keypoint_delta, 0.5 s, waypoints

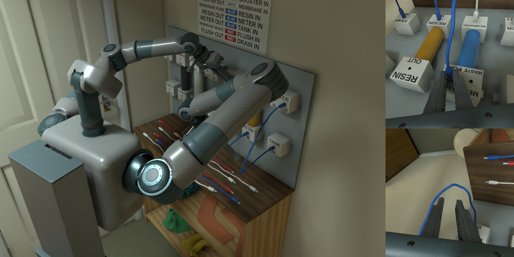R 151 766 1044, 67 72 -16, -19 38 91, 25. L 156 600 1395, 67 72 16, -57 37 73, 14. Base. Camera 1042, -1 52 85, 100 2 0

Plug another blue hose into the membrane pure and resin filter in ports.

R500500500 L502500502494504507505497492 B500500500
